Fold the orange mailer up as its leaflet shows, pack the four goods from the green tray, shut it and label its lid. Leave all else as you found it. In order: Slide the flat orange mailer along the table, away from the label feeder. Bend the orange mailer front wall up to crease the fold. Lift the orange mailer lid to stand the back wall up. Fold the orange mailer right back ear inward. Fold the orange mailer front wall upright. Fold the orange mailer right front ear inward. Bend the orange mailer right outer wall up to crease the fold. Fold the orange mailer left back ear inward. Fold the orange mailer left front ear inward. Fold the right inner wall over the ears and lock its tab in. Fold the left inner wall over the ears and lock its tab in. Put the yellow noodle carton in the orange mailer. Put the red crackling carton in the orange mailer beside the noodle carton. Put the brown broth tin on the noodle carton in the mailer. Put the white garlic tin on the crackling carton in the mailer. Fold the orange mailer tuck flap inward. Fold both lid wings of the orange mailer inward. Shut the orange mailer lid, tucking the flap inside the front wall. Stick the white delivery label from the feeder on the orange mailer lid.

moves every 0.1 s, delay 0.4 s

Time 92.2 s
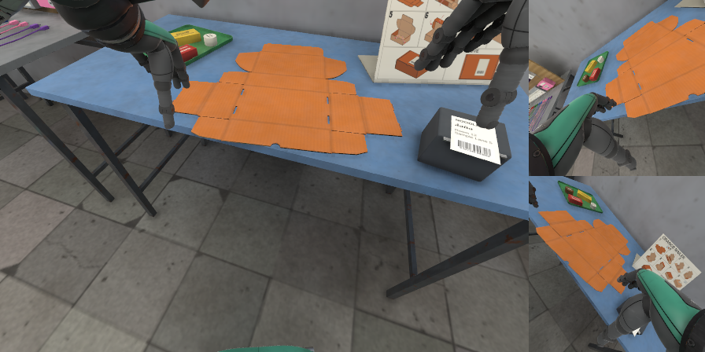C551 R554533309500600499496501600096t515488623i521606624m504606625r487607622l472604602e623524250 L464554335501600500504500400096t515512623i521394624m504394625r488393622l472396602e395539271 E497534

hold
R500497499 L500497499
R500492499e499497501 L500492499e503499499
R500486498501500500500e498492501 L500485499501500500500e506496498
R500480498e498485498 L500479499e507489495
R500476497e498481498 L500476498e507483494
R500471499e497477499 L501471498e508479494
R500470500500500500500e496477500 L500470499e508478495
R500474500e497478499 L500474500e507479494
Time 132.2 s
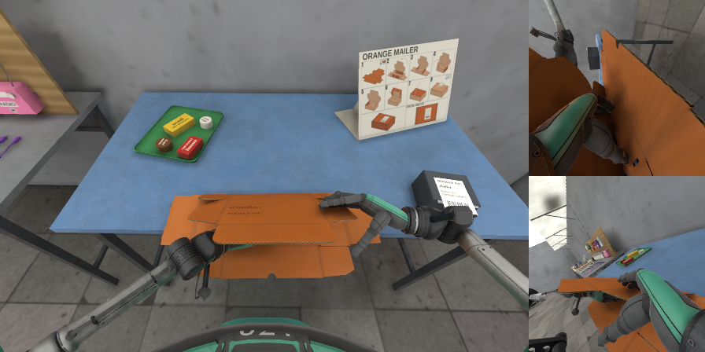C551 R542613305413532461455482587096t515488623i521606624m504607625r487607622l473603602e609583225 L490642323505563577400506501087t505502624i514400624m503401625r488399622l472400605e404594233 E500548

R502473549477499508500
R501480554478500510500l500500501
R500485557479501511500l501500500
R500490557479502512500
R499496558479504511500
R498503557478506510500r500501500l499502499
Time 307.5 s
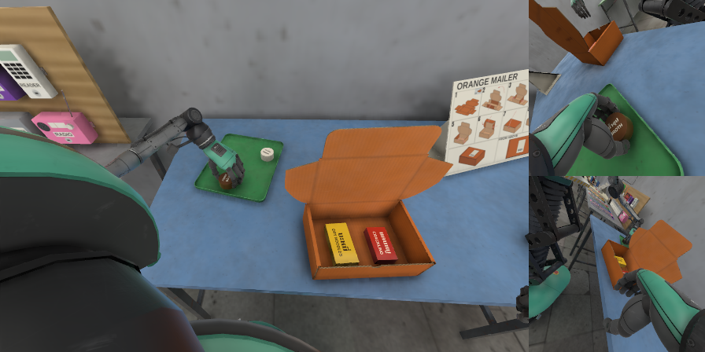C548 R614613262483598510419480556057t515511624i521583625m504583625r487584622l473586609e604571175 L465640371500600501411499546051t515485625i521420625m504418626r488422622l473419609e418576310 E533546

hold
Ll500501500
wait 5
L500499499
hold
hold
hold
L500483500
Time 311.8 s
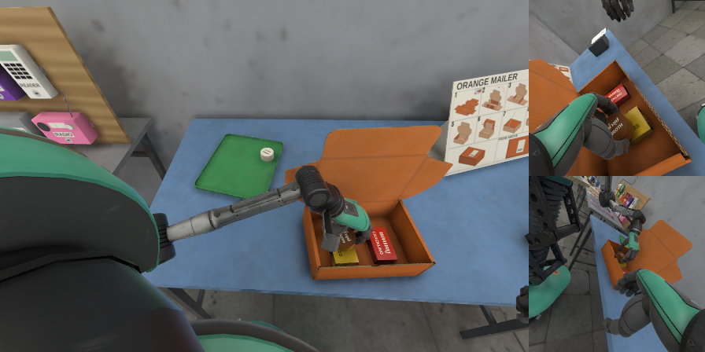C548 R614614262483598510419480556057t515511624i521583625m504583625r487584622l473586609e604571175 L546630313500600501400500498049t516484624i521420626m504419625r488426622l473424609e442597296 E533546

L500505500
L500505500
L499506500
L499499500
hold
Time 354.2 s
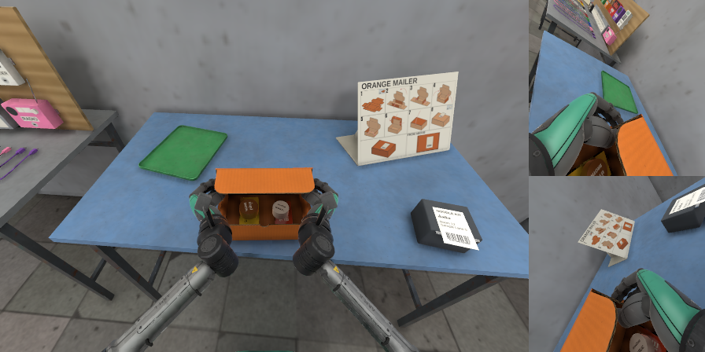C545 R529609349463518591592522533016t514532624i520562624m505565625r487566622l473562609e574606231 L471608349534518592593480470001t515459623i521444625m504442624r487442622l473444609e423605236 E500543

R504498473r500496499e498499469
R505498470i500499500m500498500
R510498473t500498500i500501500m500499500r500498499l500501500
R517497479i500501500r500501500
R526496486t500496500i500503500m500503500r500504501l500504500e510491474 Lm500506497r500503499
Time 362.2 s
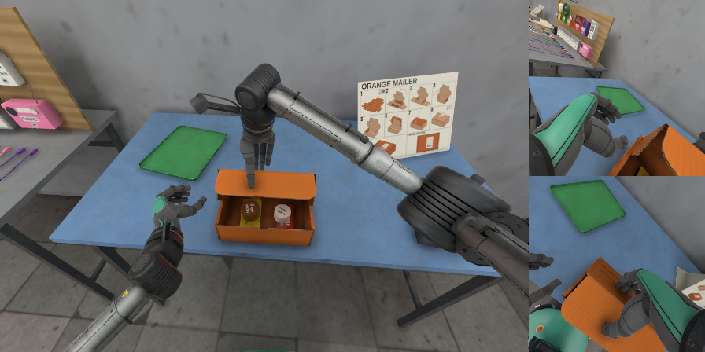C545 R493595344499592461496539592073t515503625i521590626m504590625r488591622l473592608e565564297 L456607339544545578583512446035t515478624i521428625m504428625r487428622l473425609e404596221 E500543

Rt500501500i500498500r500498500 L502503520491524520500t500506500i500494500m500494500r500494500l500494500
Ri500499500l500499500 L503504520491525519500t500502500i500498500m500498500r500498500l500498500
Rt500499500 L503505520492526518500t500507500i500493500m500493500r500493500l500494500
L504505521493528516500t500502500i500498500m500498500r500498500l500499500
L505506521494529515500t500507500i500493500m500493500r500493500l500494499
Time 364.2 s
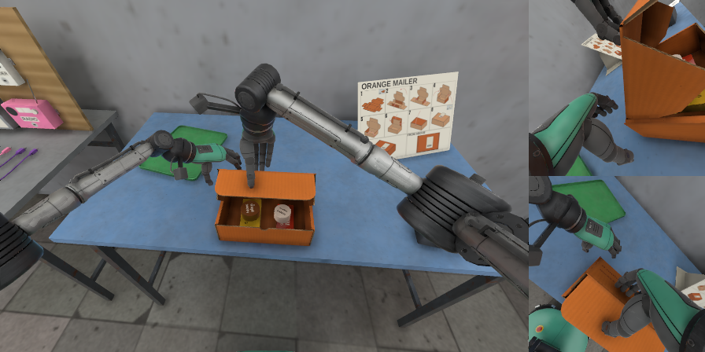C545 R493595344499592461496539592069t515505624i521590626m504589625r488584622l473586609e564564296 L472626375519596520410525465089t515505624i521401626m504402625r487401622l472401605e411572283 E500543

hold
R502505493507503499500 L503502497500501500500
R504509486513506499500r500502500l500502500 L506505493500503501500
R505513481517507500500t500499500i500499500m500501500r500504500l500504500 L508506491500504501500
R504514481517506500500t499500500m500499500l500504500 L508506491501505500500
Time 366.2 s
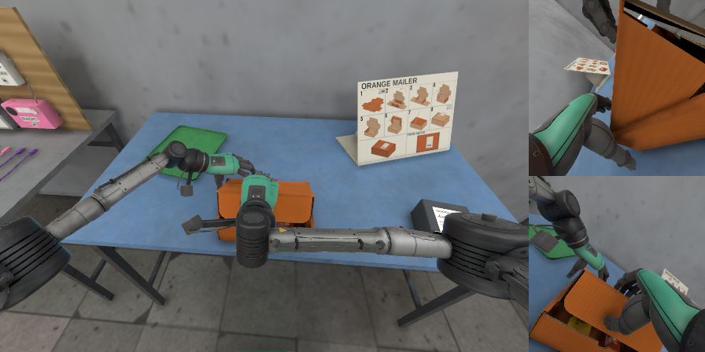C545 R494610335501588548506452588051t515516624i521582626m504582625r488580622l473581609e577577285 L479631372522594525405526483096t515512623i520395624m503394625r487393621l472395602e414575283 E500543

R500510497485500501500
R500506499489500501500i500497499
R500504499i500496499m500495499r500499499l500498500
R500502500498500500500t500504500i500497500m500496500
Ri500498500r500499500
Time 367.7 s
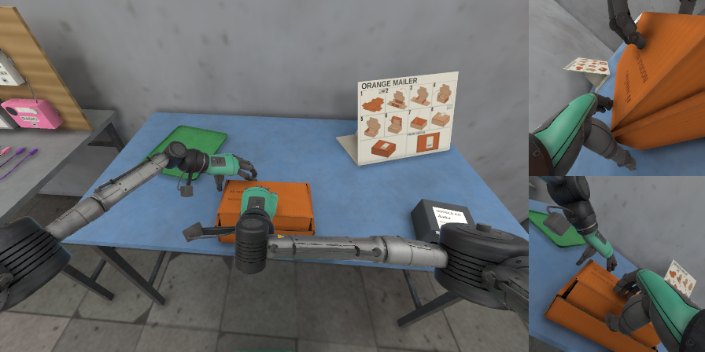C545 R494617331501595530507470595047t515517624i521579625m504580625r488579622l473580609e577579284 L479632371522594525405526483096t515512623i522396625m503394625r487393621l472395602e414575283 E500543

R500512489t500495500i500503500m500503500r500505500 Li500498499
R500511489498500500500
Rm499499500 Li500499500
R499502498m499497500 Li500499499
Rm499496500 Li499499499
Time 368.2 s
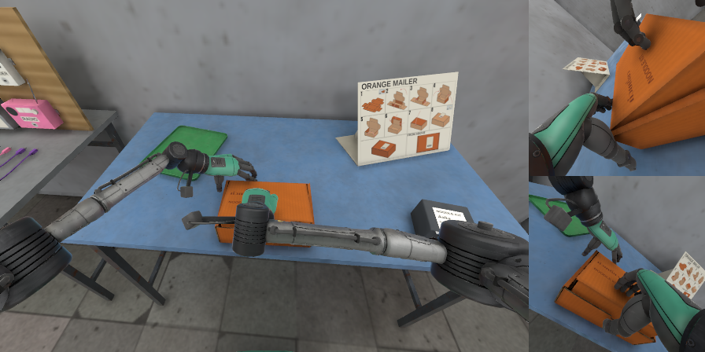C545 R494619327501599514508486599065t515508625i521586625m504590626r488586622l473588609e577580284 L479632371521595525405526483096t515512623i522393624m503394625r487393621l472395602e414576283 E500543

Rm500495500 Li499500500
R500501499500500500500m500494500 Li499501501
hold
R500503499m501494500
R500505500m501494500
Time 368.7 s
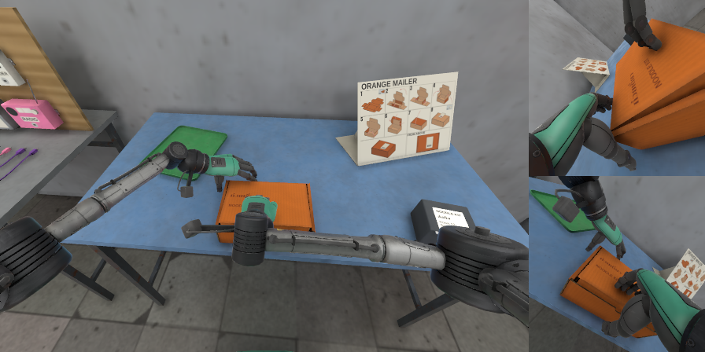C545 R494621325501599513508487599070t515505624i521588625m503592625r488589622l473589609e576581283 L479632371521595525405526483096t515512623i521393623m503394625r487393621l472395602e414576283 E500543

R500506499
R500506499
R500506499
R500507500
R500506500
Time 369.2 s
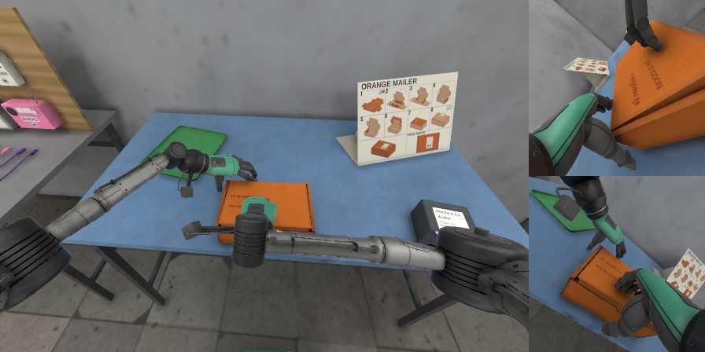C545 R494623325501599514508486599068t515505624i521588625m504588625r488589622l473589609e576581283 L479632371521595525405526483096t515512623i521395624m503394625r487393621l472395602e414576283 E500543

R500506499m500498500
R500506499m500499500
R500507499
Rm500499501
R500500500500500500500
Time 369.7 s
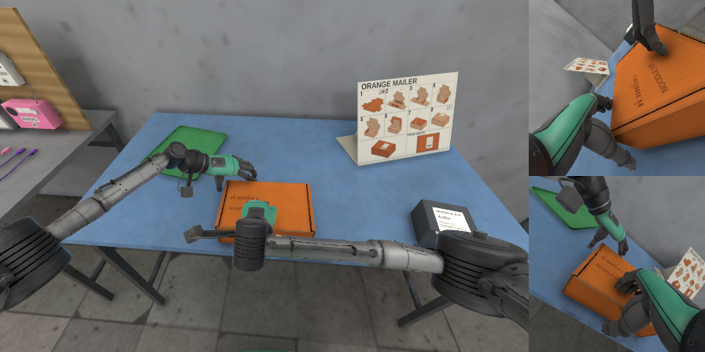C545 R494626324501599514508486599067t515505624i521588625m504586625r488589622l473589609e576582282 L479632371521595525405526483096t515512623i521395624m503394625r487393621l472395602e414576283 E500543

R500500501499500500500m500499502
R500500501 Li501499500
Rm500500501
Rm500501501
hold
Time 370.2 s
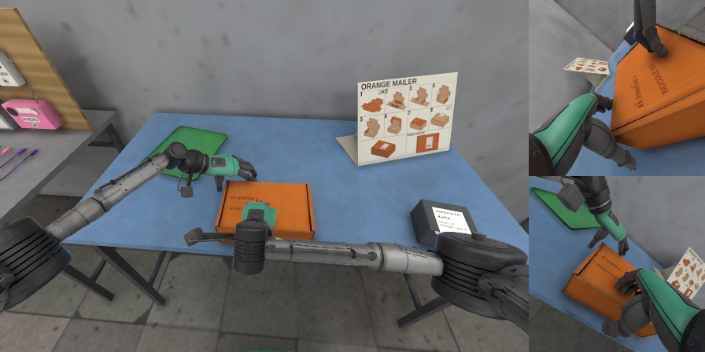C545 R494626324501599515508485599068t515505624i521588625m504587625r488589622l473589609e576582282 L479632371521595525405526483096t515512623i521395624m503394625r487393621l472395602e414576283 E500543

Rm500501500
R501493500498500500500m500502500 L500492505
R501481500 L500481510500499500500
R500470501 L497468511
R500468501 L492461506
R500468500 L488456502
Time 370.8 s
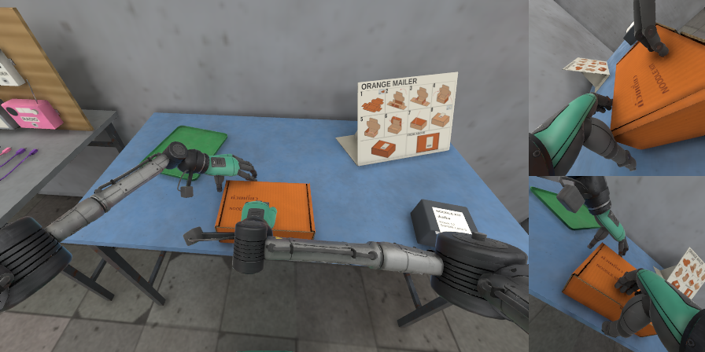C545 R494625324502599514508486599068t515505624i521588625m504587626r488589622l473589609e576582282 L479631372521595525405526483096t515512623i521394624m503394625r487393621l472395602e414575283 E500543

R500468500e498489509 L487455501
R500477500 L491467500
L497484500
R500499500
hold
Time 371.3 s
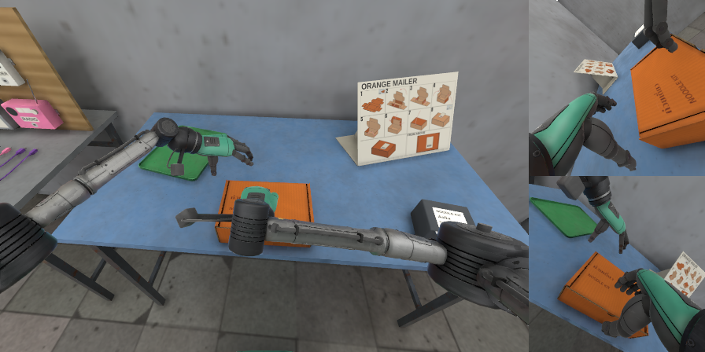C545 R494612324501599513508487599068t515505624i521588625m504589626r488589622l473589609e576580284 L476614375521594525405526483096t515512623i521394624m503394625r487393621l472395602e411570285 E500543

L500500500
B498499498
B489497490
B476495479
B467493471
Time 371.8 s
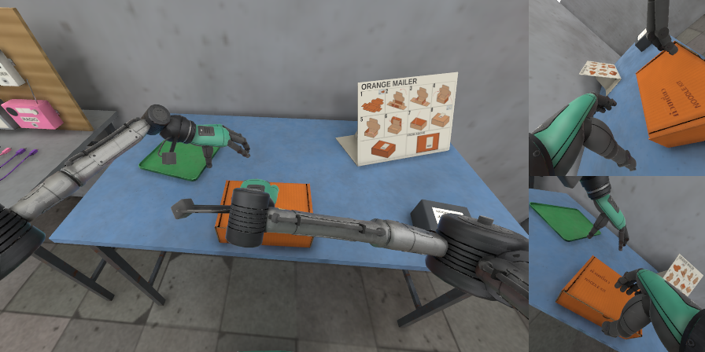C545 R494607324501599513508487599068t515505624i521588625m504589626r488589622l473589609e575578286 L474608375521595525405526483096t515512623i521394624m503394625r487393621l472395602e408567285 E500543

B470493474
hold
hold
hold
hold
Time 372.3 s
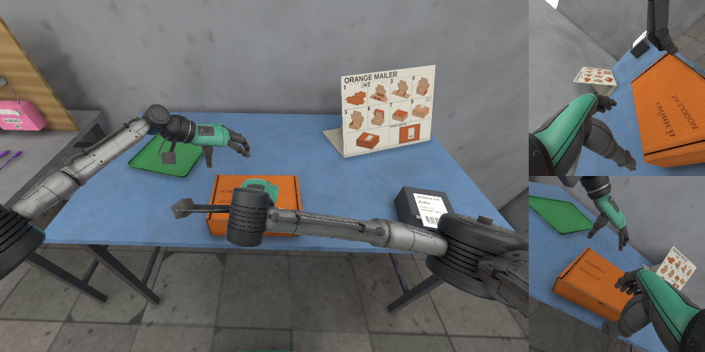C545 R494607325501599513508487599068t515505624i521588625m504589626r488589622l473589609e575578287 L474608375521594525405526483096t515512623i521394624m503394625r487393621l472395602e408567286 E500543

hold
hold
hold
hold
hold
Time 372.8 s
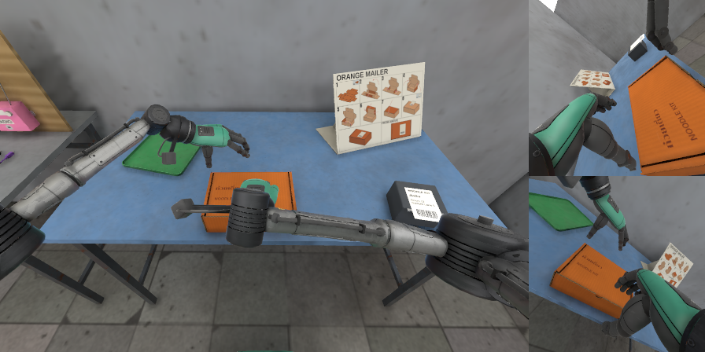C546 R494608324502599513508487599068t515505624i521588625m504589626r488589622l473589609e576577284 L474609374521595524405526483096t515512623i521394624m504394625r487393621l472395602e409567283 E500543

hold
hold
E492499
E469496
E435491
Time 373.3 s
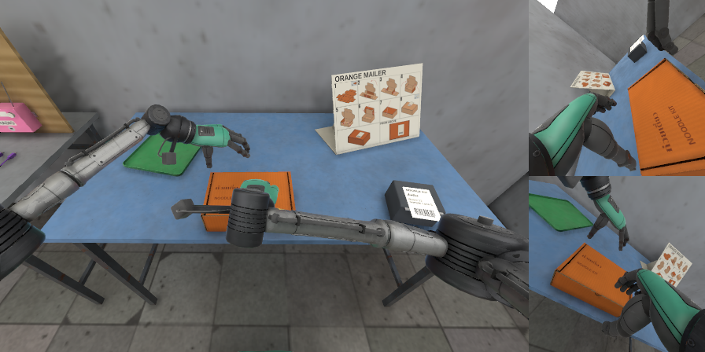C545 R494608324501599513508487599068t515505624i521588625m504589626r488589622l473589609e575578286 L474609375521595525405526483096t515512623i521394624m504394625r487393621l472395602e408567284 E500543

E401487
E376483
E367482
E376483
E403487
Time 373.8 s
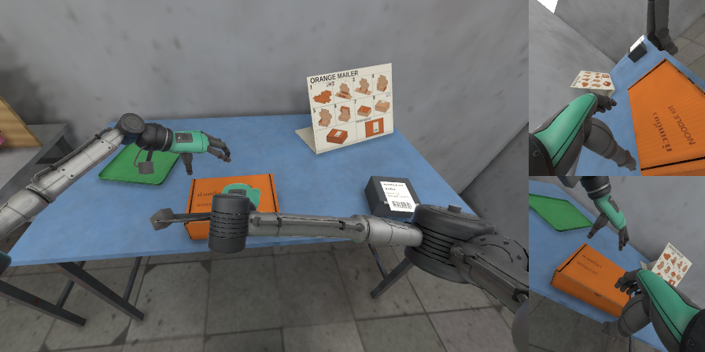C544 R475608321499599513489487598068t515505624i521588625m504589626r488589622l473589609e563578299 L446609367516594529410526465096t515512623i521394624m504394625r487393621l472395602e399568266 E488541

E440492
hold
hold
hold
hold
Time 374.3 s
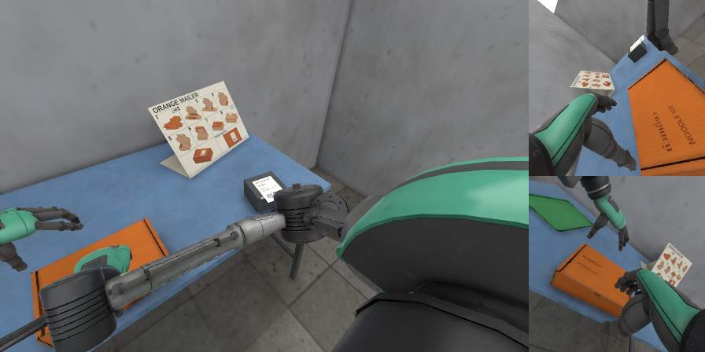C539 R429610292492599510437487576068t515505624i521588625m504589626r488589622l473589609e514580322 L380611315498594533444526421096t515512623i521394624m504394625r487393621l472395602e395570204 E455537

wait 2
R515503514505502505500r500498500
R531507529511504509500t500505500i500497500m500499500r500496500l500498500
R545510542515505512500t500502500i500498500m500498500r500498500e556494522
R548511545516505513500t500502500i500499500m500499500r500495500l500496500e561488520
R549512547516505513500t500506500i500497500m500497500e564485516
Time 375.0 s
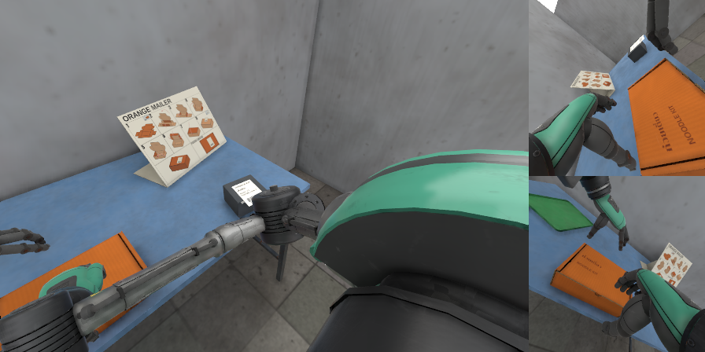C538 R427610290491599510434486574068t515505624i521588625m504589626r488589622l473589609e513580323 L377611310496594533447526419096t515512623i521394624m504394625r487393621l472395602e396570200 E453536

R548512546516504512500t500504500i500495500m500495500r500496500l499496500e564482510
R548512546516504511500t500504500r500497500e561480505
R548511546516503511500t500504500i500495500m500495500r500496500l500496500e557477501
R549511547515503511500i500495500m500495500e552475498
R549511547514502510500t500502500i500498500m500499500r500495500l500496500e546475495
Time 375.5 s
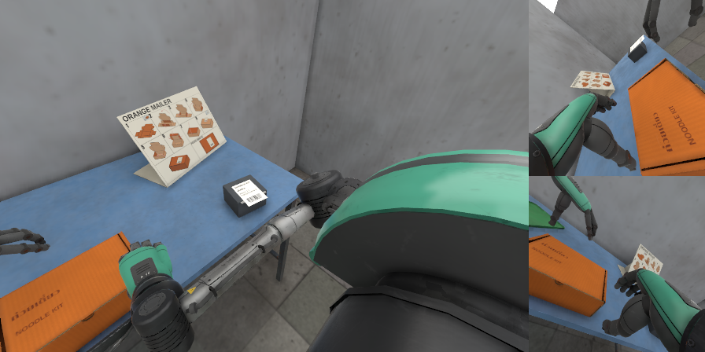C538 R448615312473589537446454571060t515510625i521585625m504586626r488583622l473584609e543575332 L376611310496594533447526419096t515512623i521394624m504394625r487393621l472395602e396570200 E453536

R549510547514502510500t500507499i500496499m500498499e539476493
R549511547513501509500t500504500i500496500m500495500r500496500l500496500e531477493
R549510547512501509500t500504500i500495500r500497500
R548510547512500508500t500503500i500496500m500495500r500496500l500496500
R548510547511500508500t499500500i500499500m500498500
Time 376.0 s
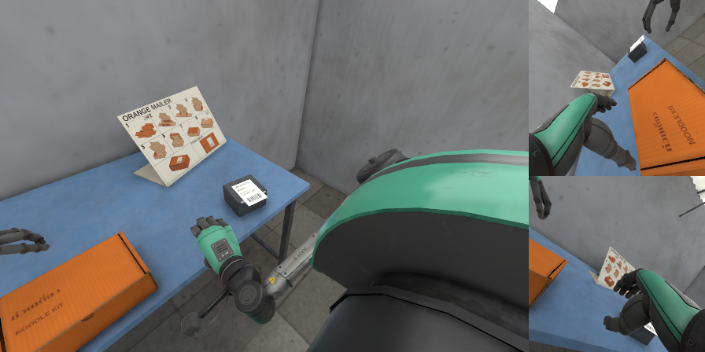C538 R473619336460570559460429558049t515515624i521578625m504580626r488577622l473579609e569562330 L377611310496594533447526419096t515512623i521394624m504394625r487393621l472395602e396570200 E453536

R547509546510499508500t500504500i500498500r500497500l500497500
R541507540508499506500t500501500m500498500
R533505531507499505500i500500501m500499500
R518502517t500505499i500498499m500497499
R507501506t499500500i500499500m500499500
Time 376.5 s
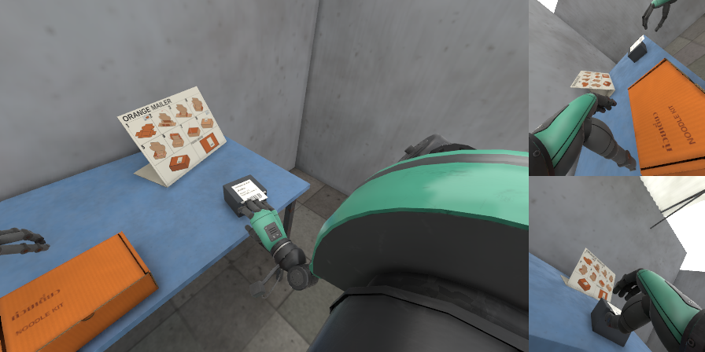C538 R497624360451550571472413541039t515520624i521573625m504574625r488572622l473574609e578555327 L377611310496594533447526419096t515512623i521394624m504394625r487393621l472395602e396570200 E453536

Rt500504500i500497500m500498500
Rt500500501i500499500
Rt500502500
Rt500499500m500499500
R499500501
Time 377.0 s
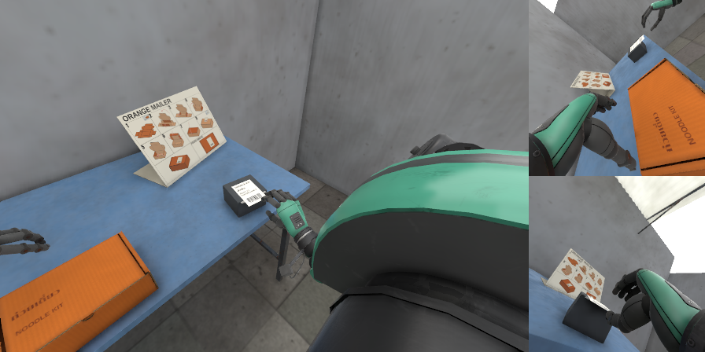C538 R508626370447541574476409534033t515524624i521571625m504572625r488571622l473573609e579555327 L377611310496594533447526419096t515512623i521394624m504394625r487393621l472395602e396570200 E453536

R494505507
R489511514m500499500r500499500l500499500
R486513517t500504499i500499500
R487510517t500502500m500498500r500498500l500498500
R489506516t500503500i500500501m500499500
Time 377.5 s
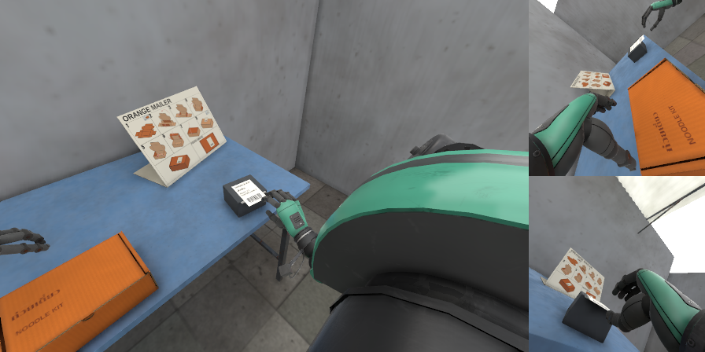C538 R508626371447541574476409534031t515524624i521570625m504570625r488571622l473573609e579555327 L377611310496594533447526419096t515512623i521394624m504394625r487393621l472395602e396570200 E453536

R490502515t501508499i500497500m500498500r500495500l500495500
R492500511t500503500i500497500m500496500
R494499508t500502500i500498500m500499500
R497499505t500508498i500495499m500497499
Rt500499500i501500500m500499500
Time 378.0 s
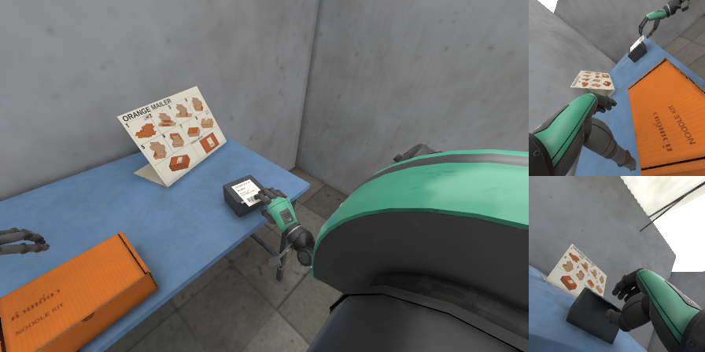C538 R501631380447541574476409534026t515528624i521569625m504568625r488568622l473570609e573561328 L377611310496595533447526419096t515512623i521394624m504394625r487393621l472395602e396570200 E453536

Rt500506498i500496499m500497499
Rt499496502i500500501m500499501r500499500l500499500
Rt500499500m500501500
Rt501506499i500497499m500499500
Rt500501500i500499500m500499500
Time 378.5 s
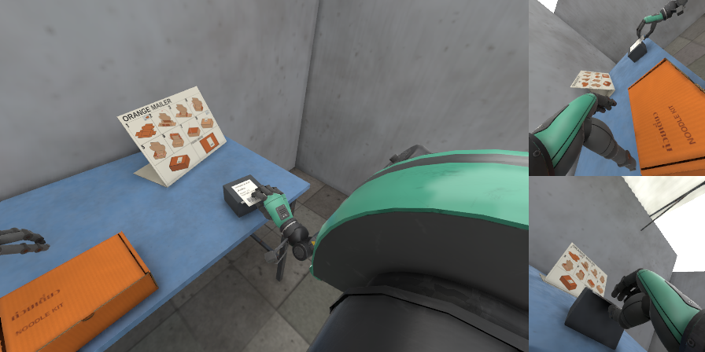C538 R500631382447541574476409534016t515534623i521564625m504564625r488565622l473567609e572562329 L377611310496594533447526419096t515512623i521394624m504394625r487393621l472395602e396570200 E453536

Rt500506499i500496499m500497500r500498500l500497500
Rt499496502i500499501
R500500500t500503499i500498499
Rt500496501i500500501m500499500
Rt500503500i500498500m500499500r500497500l500498500
Rt500498501i500500501m500499500
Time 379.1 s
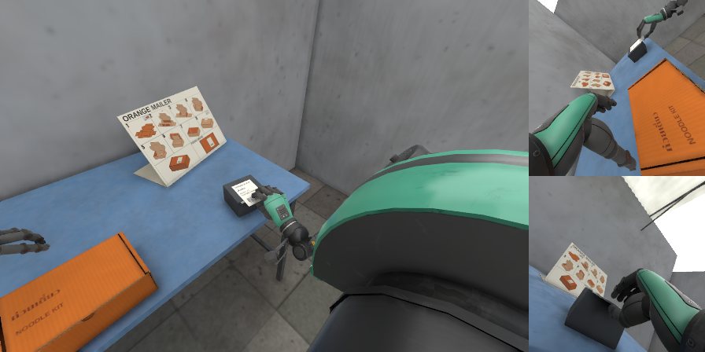C538 R500631382447541574476409534011t515536623i521561625m504562625r488563622l473564609e572562329 L377611310496594533447526419096t515512623i521394624m504394625r487393621l472395602e396570200 E453536

Rt500501500i500498499
Rt501509497i500494498m500497499
Rt500502500i500497500m500496500r500498500l499497500
Rt500502500i500499500m499500500
Rt500505498i500498499m500499499r500496500l500496500
Rt502516494i499492497m500497498r500499500l500499500
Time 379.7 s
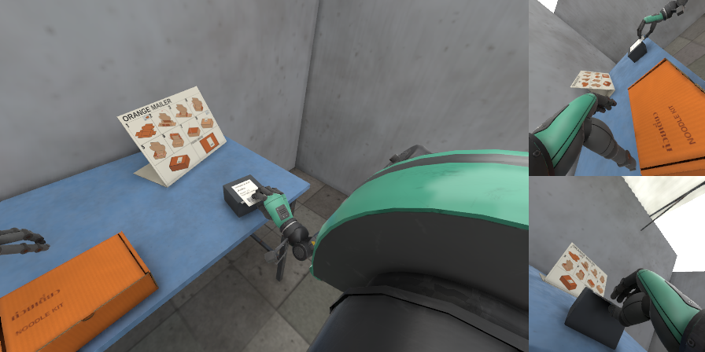C538 R500631382447541574476409534010t515535624i521559625m504561625r488559622l473562609e572562329 L377611310496594533447526419096t515512623i521394624m504394625r487393621l472395602e396570200 E453536

Rt502517493i499491497m500495498
Rr500497499l500498500
Rt502512495i500490497
hold
Rt502512495i500490496r500497499l500498500
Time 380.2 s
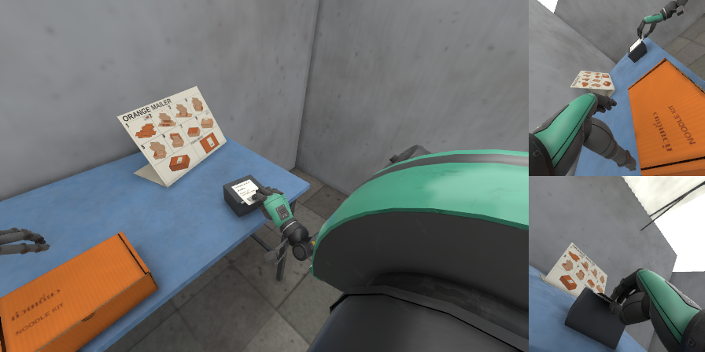C538 R500631382447541574476409534000t516543622i521556624m504557624r488557622l472558609e572562329 L377611310496594533447526419096t515512623i521394624m504394625r487393621l472395602e396570200 E453536

hold
Rt501513494
hold
hold
R502496497t501513495
